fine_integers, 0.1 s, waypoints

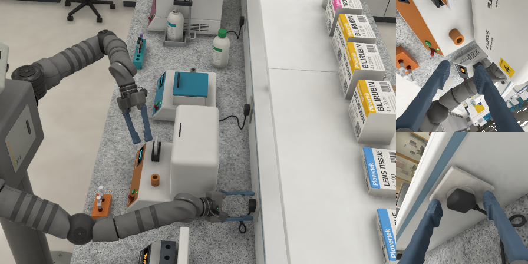R 891 0 122, 84 44 -31, 8 -68 -73, 69. L 488 126 251, 38 -55 -74, 80 -20 56, 40. Camera 813 -1083 1478, -8 72 -69, 99 15 5
89092,22,12181,-20407,4050,-11647,6906,48761,12583,25072,19960,13457,129,4005

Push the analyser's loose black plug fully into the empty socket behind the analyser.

88333,-289,12381,-20400,4018,-11600,6905,48693,12598,25045,19944,13412,108,4005
